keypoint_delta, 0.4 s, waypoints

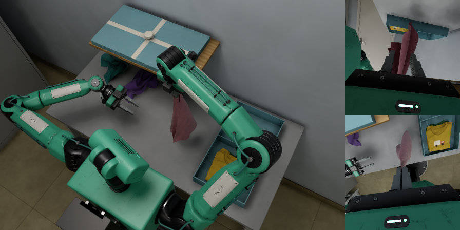R -62 930 632, -1 100 9, 81 6 -58, 2. L -277 1215 750, 81 39 -44, 48 0 88, 37. Base. Camera 1452, -7 86 50, 100 8 0

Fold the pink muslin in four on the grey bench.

R506499500502499505489500504 L508505497499496495504495503 B500500500
